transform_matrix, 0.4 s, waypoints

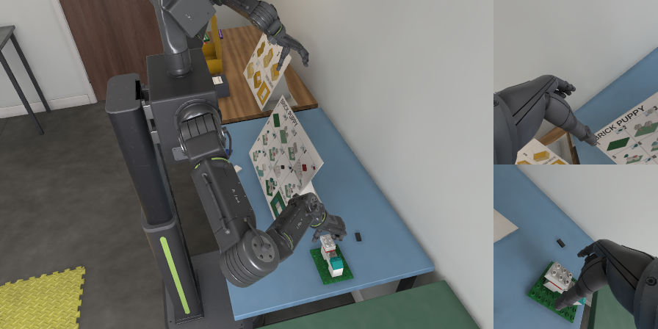R 400 -297 101, -1 0 -100, 100 -3 -1, 60, tips 13 -10 103, 13 89 104, 5 36 63, -8 34 55, -18 33 50. L 435 188 431, 0 0 -100, -100 0 0, 81, tips 13 10 103, 18 -89 104, 3 -90 105, -11 -90 102, -24 -88 86. Base. Camera 41 -920 1020, 14 74 -66, 97 -23 -6
right matrix: 0.026 1.000 -0.006 0.400 1.000 -0.026 0.003 -0.297 0.003 -0.006 -1.000 0.101; gripper: 0.060; thumb: 0.013 -0.010 0.103; index: 0.013 0.089 0.104; middle: 0.005 0.036 0.063; ring: -0.008 0.034 0.055; little: -0.018 0.033 0.050
left matrix: 0.000 -1.000 -0.002 0.435 -1.000 0.000 0.000 0.188 0.000 0.002 -1.000 0.431; gripper: 0.081; thumb: 0.013 0.010 0.103; index: 0.018 -0.089 0.104; middle: 0.003 -0.090 0.105; ring: -0.011 -0.090 0.102; little: -0.024 -0.088 0.086
base: 0.000 0.000 0.000

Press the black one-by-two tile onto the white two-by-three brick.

right matrix: -0.286 0.958 -0.008 0.428 0.958 0.286 0.004 -0.288 0.006 -0.006 -1.000 0.101; gripper: 0.034; thumb: 0.013 0.009 0.091; index: 0.013 0.071 0.094; middle: 0.005 0.036 0.062; little: -0.018 0.033 0.049
left matrix: 0.000 -1.000 -0.001 0.435 -1.000 0.000 0.000 0.188 0.000 0.001 -1.000 0.431
